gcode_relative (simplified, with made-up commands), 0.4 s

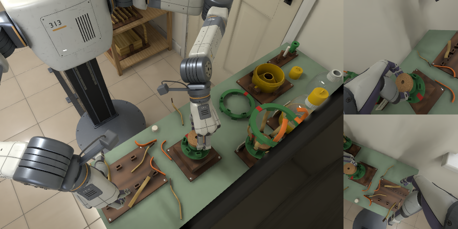R 601 -138 244, -50 32 -80, 84 -2 -54, 96, tips 15 -12 123, 24 105 124, 6 106 125, -10 40 67, -22 39 60. L 614 138 139, 1 -1 -100, -94 34 -2, 49, tips 15 -14 124, 23 -79 125, 6 -77 125, -10 -43 56, -22 -42 51. Base. Camera 836 -132 812, -43 32 -85, 60 80 0

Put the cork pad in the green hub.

T2 G91 G1 X0.1 Y2.6 Z-2.9 A-0.4 B0.3 C0.0 S33.8
